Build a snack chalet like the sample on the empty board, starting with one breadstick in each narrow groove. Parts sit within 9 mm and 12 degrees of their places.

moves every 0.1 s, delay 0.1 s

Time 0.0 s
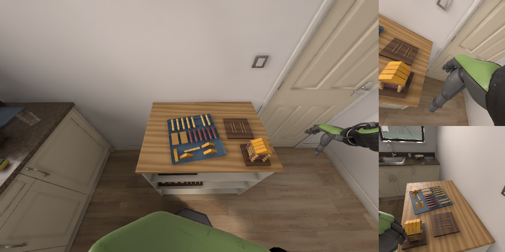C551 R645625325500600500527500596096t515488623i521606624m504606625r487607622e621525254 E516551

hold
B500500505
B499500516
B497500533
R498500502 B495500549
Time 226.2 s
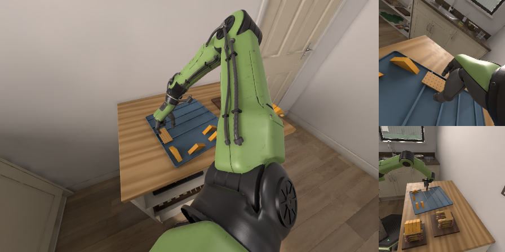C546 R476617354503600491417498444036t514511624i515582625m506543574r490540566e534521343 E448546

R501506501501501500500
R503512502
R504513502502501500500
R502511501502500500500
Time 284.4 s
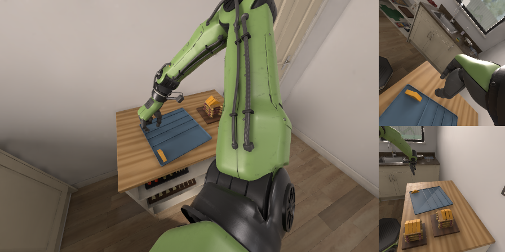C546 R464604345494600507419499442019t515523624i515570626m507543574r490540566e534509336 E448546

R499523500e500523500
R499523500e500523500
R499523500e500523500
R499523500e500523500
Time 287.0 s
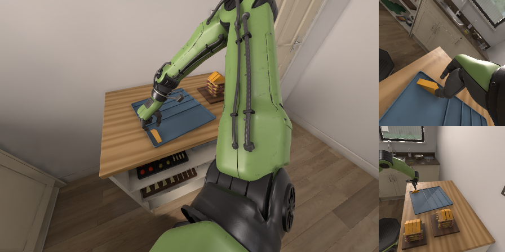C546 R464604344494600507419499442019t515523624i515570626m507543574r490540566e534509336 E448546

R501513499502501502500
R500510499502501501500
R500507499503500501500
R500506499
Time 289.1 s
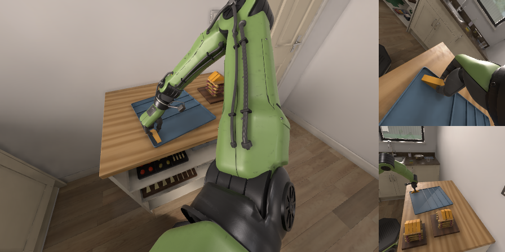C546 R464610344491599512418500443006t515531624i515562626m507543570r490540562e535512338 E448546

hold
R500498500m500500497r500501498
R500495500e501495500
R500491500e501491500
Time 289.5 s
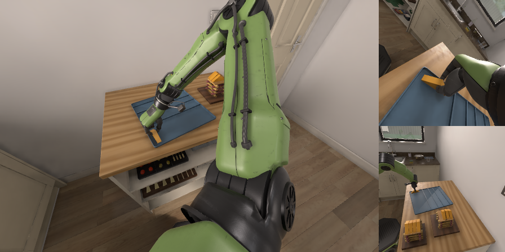C546 R464610344491599512418500443006t515531624i515562626m507544566r490541558e535512338 E448546

R500486499m500501498r500501499e501487500
R500481499e501482500
R500478499e501479500
R501474500e501477499
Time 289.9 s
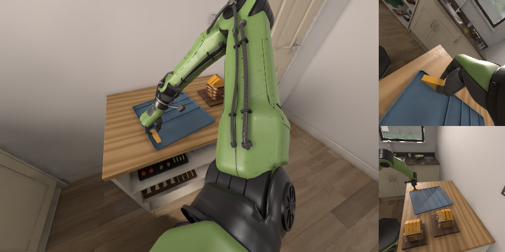C546 R464610344491599512418500443007t515531624i515562626m507545564r490542557e535513338 E448546

R501472500e501476499
R501472500e501475499
R501475499e500476500
R501476500e500477500
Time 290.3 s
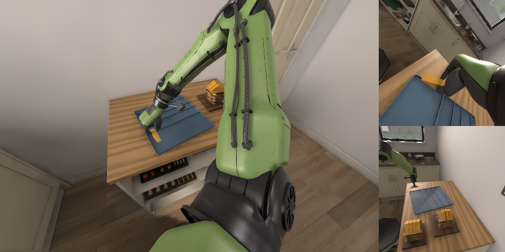C546 R464609344491599511418499443007t515531624i515562626m507545564r490542557e535513337 E448546

R501476500e500477500
R501476500e500477500
R501476499e500477500
R501476499e501477500
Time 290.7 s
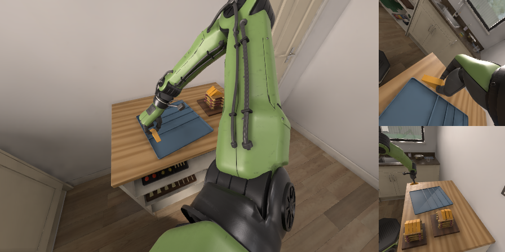C546 R464609344491599512418499443007t515531624i515562626m507545564r490542557e535513337 E448546

R501476499e501477500
R501476500e501477500
R501476500e501477500
R501475500e501477500
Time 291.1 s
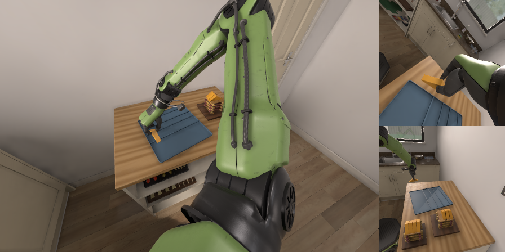C546 R464609344491599512418499443007t515531624i515562626m507545564r490542557e535513337 E448546

R501475499e501477500
R501475499e500477500
R501475500e500477500
R501476500e500477500
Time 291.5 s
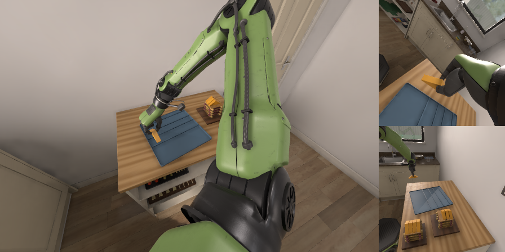C546 R464609344491599511418499443007t515531624i515562626m507545564r490542557e535513337 E448546

R501477500e500477500
R501476499e501477500
R501475499e501477500
R501475499e501477500
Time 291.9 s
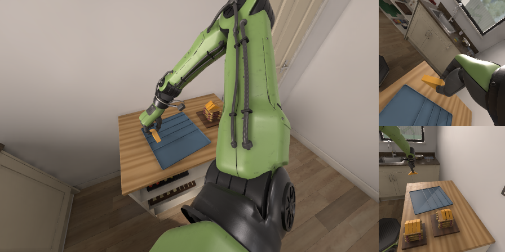C546 R464609344491599512418499443007t515531624i515562626m507545564r490542557e535513337 E448546

R501476500e500477500
R501479500e500478501
R501482500e500480502
R501487499e500485501
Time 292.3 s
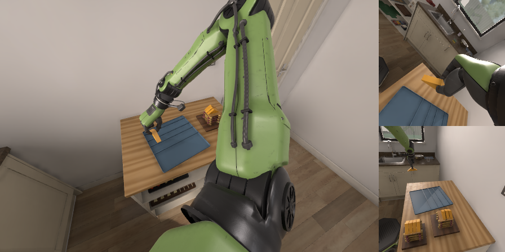C546 R464610344491599512418500443007t515531624i515562626m507545564r490542557e535513338 E448546

R500491500e500491500
hold
hold
hold
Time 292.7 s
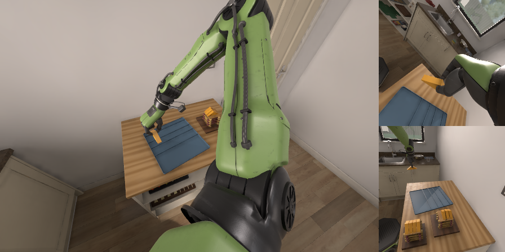C546 R464611344491599512418500443007t515531624i515562626m507545564r490542557e535512338 E448546

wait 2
R499498508500503502500
R498496519501507504500
R498496531502511506500
R500496538503513507500
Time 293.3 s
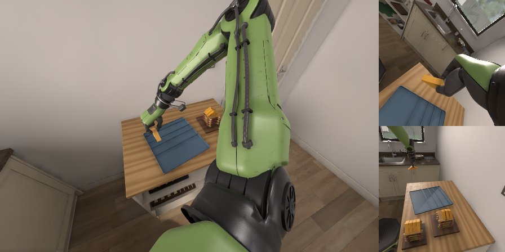C546 R464610347489599513415498447007t515531624i515562626m507545564r490542557e537514339 E448546

R502497542503515508500
R505497544503516508500
R508497544503516508500
R511498544503516507500
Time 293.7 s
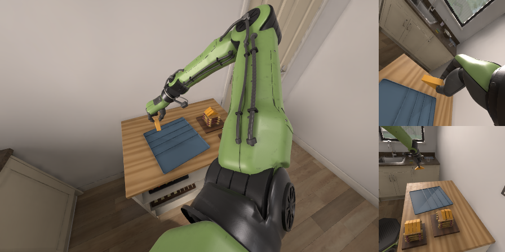C546 R464609364482596519407490465007t515531624i515562626m507545564r490542557e545520340 E448546

R514499543502516507500
R516500542502516507500
R519502541502517507500
R522503540502517506500
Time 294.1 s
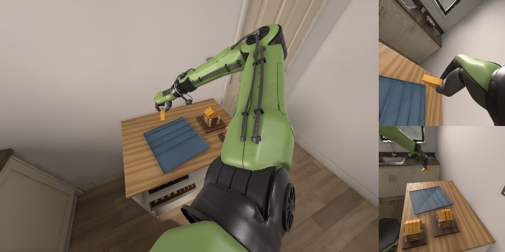C546 R469608383477594527403480487007t515531624i515562626m507545564r490542557e554528341 E448546

R525505539501517506500
R528506538501517505500
R531508537501517505500
R533509535501517505500
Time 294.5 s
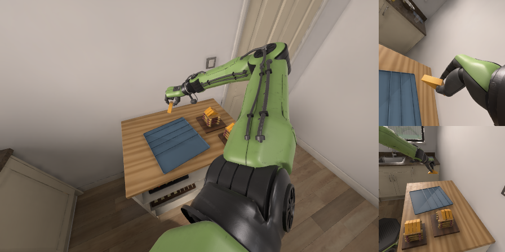C546 R480610399477591533405472510007t515531624i515562626m507545564r490542557e561537341 E448546

R535512533500517505500
R537513531500517505500
R539516528500517504500
R541517525500517504500
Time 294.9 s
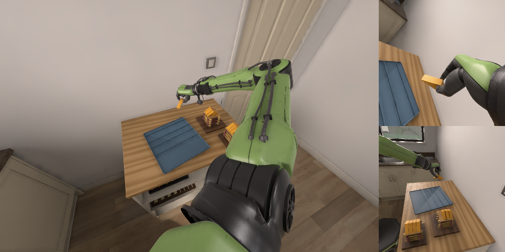C546 R494615414479590539412465533007t515531624i515562626m507545564r490542557e567547339 E448546

R542520523499518504500
R543521520499518504500
R544523517499517503500
R544524514498516502500
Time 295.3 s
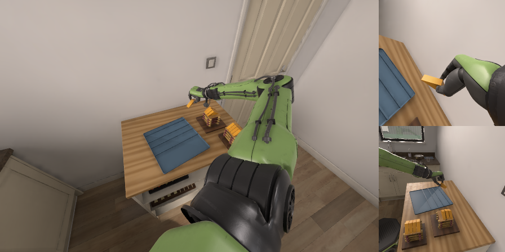C546 R512623424483589542425461554007t515531624i515562626m507545564r490542557e573557336 E448546

R545526510498516502500
R545527507498516502500
R544528504498516502500
R543529502497516502500
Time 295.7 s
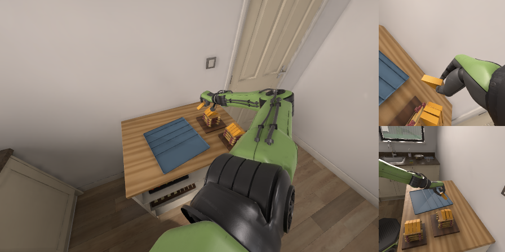C546 R531634429490590543441460570007t515531624i515562626m507545564r490542557e577567332 E448546

R539527500497514502500
R535524498498512501500
R527519496498510500500
R520514496499508500500
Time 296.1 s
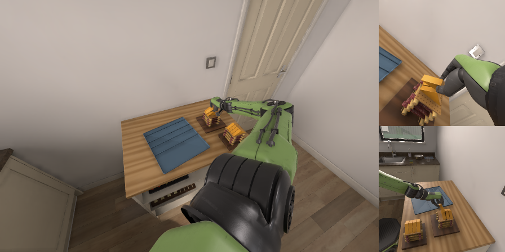C546 R548645429496591541458462582007t515531624i515562626m507545564r490542557e579575329 E448546

R510507497
R503502499
hold
hold
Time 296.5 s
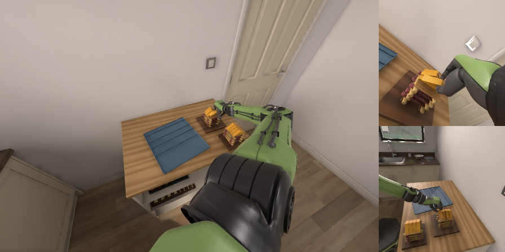C546 R553650428499592540464462585007t515531624i515562626m507545564r490542557e579579327 E448546

R500505500501500501500
R500511500502500501500
R500513500502500501500
R500509501502500501500
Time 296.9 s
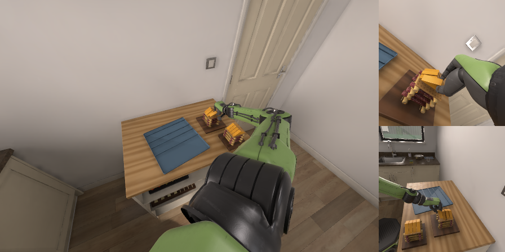C546 R553652428498591541464461585007t515531624i515562626m507545564r490542557e579582326 E448546

R499507500
R499506500
hold
hold
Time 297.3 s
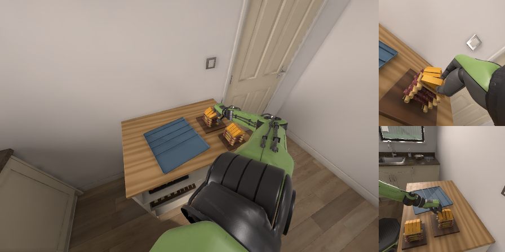C546 R553655428497590543464459584007t515531624i515562626m507545564r490542557e578587325 E448546

hold
hold
hold
hold
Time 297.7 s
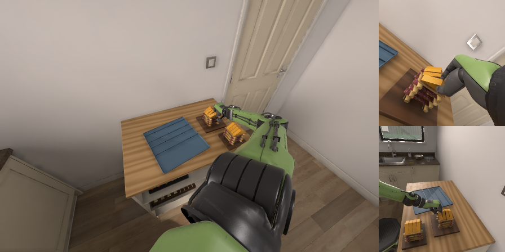C546 R553654428497590543464459584007t515531624i515562626m507545564r490542557e578586325 E448546

Rt501504499i501495499
Rt500499500i500499500
Rt500498500i500501500
Rt500498500i500503500
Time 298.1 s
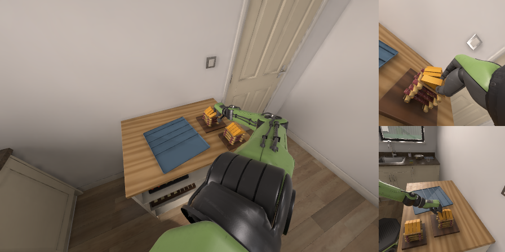C546 R553654428497590543464459584009t515530624i515562626m507545564r490542557e578586325 E448546

Rt500497500i500504500
Rt500497500i499504500
Rt500499500
hold
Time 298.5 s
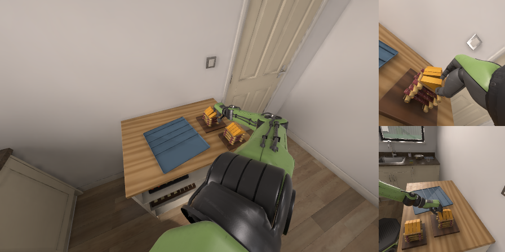C546 R553654428497590543464459584014t515526624i515566626m507545564r490542557e578586325 E448546

hold
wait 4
R500492500499498502500
R501483500497496505500
R501474499494494506500
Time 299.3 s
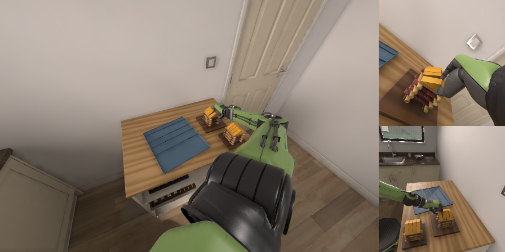C546 R553654428496591542464459584014t515527624i515567626m507545564r490542557e578585325 E448546

R501471498492492506500i500501500m500498503r500499503
R499474495491490504500m500498504r500499505
R498480491490488502500i500500499m499500507r500499506
R497484487490487502500r500499505
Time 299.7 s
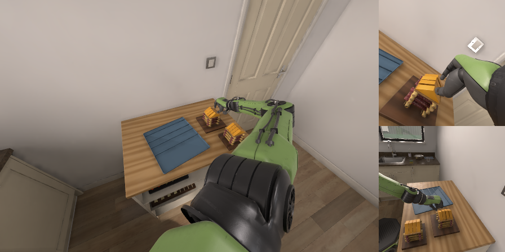C546 R553644427485594532458465583013t515527624i515568626m507543567r490541560e579572330 E448546

R497486485490487503500m500501504
R498487483489488505500m500500502r500500502
R498487482489489507500m500500502
R497486481489490508500m500500502
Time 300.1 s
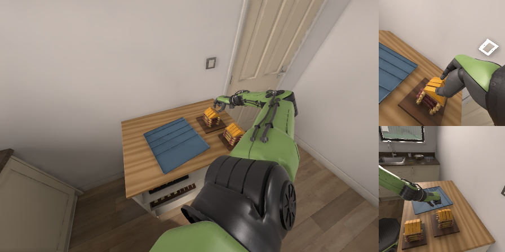C546 R552638421476596514444474579014t515527624i515568625m507543572r490540565e577565332 E448546

R496486480489490509500
R496486478489491509500
R497486477490491509500
R497486478491492508500
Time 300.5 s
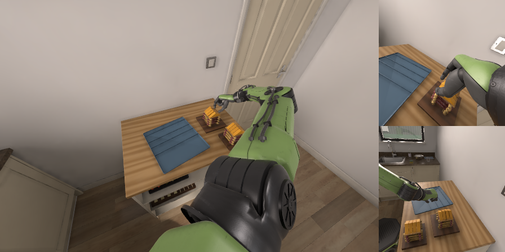C546 R550632412464593495436479574014t515527624i515568625m507543574r490541566e576563333 E448546

R497488480492493506500
R498492488495496504500
hold
R499500499
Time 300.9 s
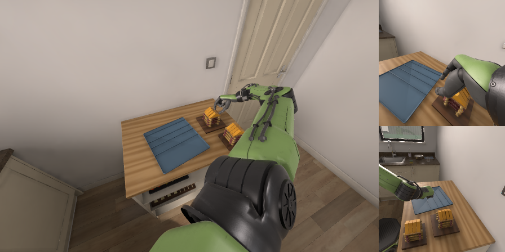C546 R549628404457588482431481570014t515527624i515568625m507543574r490541566e576564333 E448546

hold
hold
hold
hold
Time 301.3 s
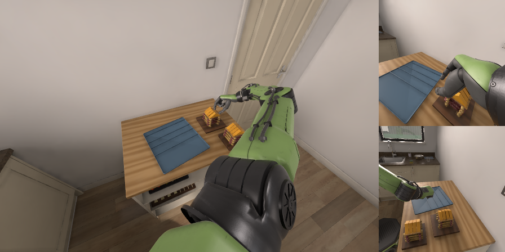C546 R549628404456588481431481570014t515527624i515568625m507543574r490541566e577564333 E448546

hold
hold
hold
hold
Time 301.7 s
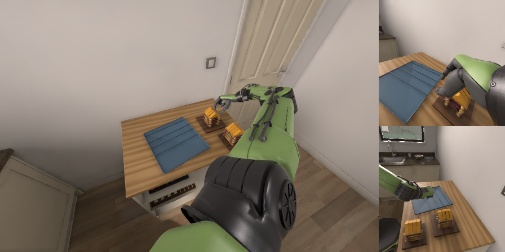C546 R549628404456588481431481570014t515527624i515568625m507543574r490541566e577564333 E448546

hold
hold
hold
hold
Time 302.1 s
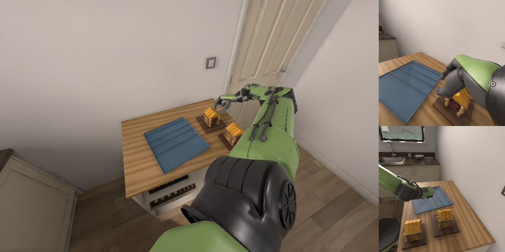C546 R549628404456588481431481570014t515527624i515568625m507543574r490541566e577564333 E448546

done
